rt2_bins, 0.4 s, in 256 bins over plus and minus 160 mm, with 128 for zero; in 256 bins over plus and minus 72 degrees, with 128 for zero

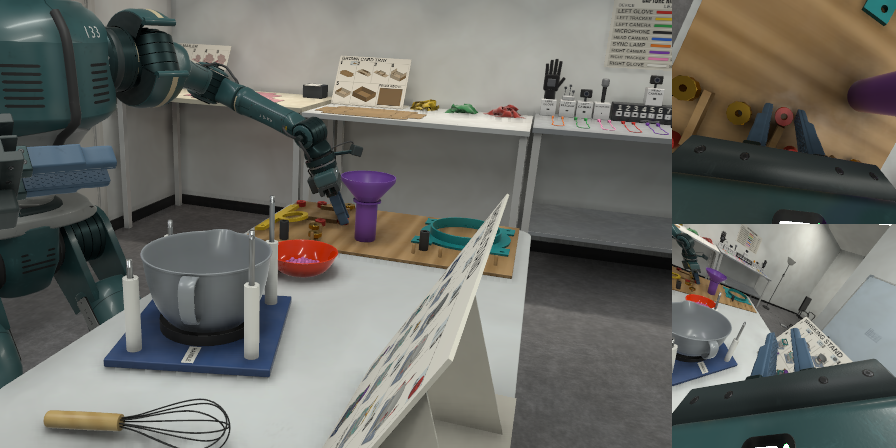R 569 -218 307, 24 97 -1, 69 -16 71, 20. L 254 591 25, 33 23 -92, 58 -82 0, 31. Base. Camera 1096 -540 439, -58 76 -29, 79 62 4

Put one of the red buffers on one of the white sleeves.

0 128 128 128 128 128 128 209 128 128 128 128 128 128 254 128 128 128
